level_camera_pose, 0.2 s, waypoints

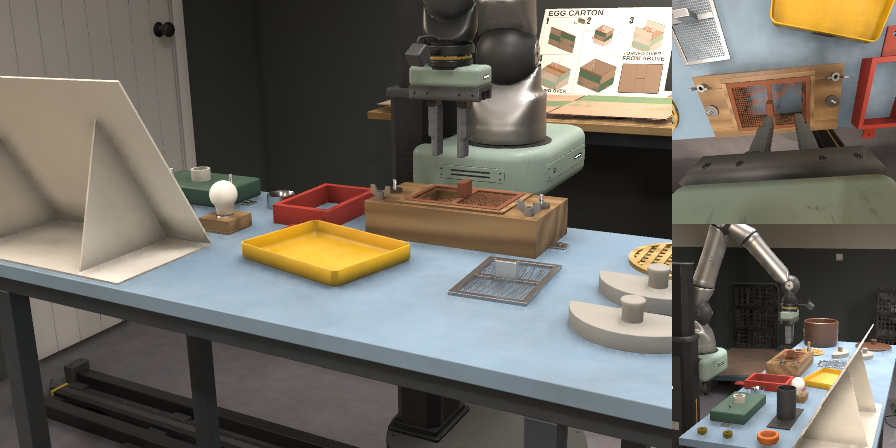R 158 254 1269, -1 100 0, -85 -1 53, 30. Base. Camera 385, -1 28 96, 100 4 0
R540563567499600500415499553030 B500500500

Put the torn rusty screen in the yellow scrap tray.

R544567564500600500416500554030
